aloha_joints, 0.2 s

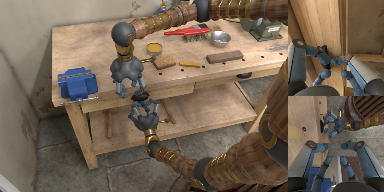R joints 30 64 -89 105 66 -100 -17, 600 -32 232, -3 -4 -100, -2 100 -3, 50, tips 0 -35 179, 35 0 179, 0 35 179, -35 0 179. L joints -61 11 42 42 -32 56 58, 620 -169 5, 70 -68 22, -33 -58 -75, 4, tips 0 -11 163, 34 0 132, 0 -34 132, -34 0 132. Torso joints 416. Camera 207 533 969, 32 -58 -75, -86 -51 2
[-1.063, 0.189, 0.738, 0.730, -0.564, 0.973, 1.005, 0.02, 0.000, -0.011, 0.163, 0.034, 0.000, 0.132, 0.000, -0.034, 0.132, -0.034, 0.000, 0.132, 0.518, 1.122, -1.549, 1.835, 1.157, -1.746, -0.301, 0.26, 0.000, -0.035, 0.179, 0.035, 0.000, 0.179, 0.000, 0.035, 0.179, -0.035, 0.000, 0.179, 0.416]

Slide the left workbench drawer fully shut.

[-1.018, 0.231, 0.729, 0.685, -0.609, 0.973, 1.010, 0.02, 0.000, -0.011, 0.163, 0.034, 0.000, 0.132, 0.000, -0.034, 0.133, -0.034, 0.000, 0.132, 0.519, 1.122, -1.549, 1.836, 1.157, -1.746, -0.301, 0.26, 0.000, -0.035, 0.179, 0.035, 0.000, 0.178, 0.000, 0.035, 0.179, -0.034, 0.000, 0.178, 0.416]
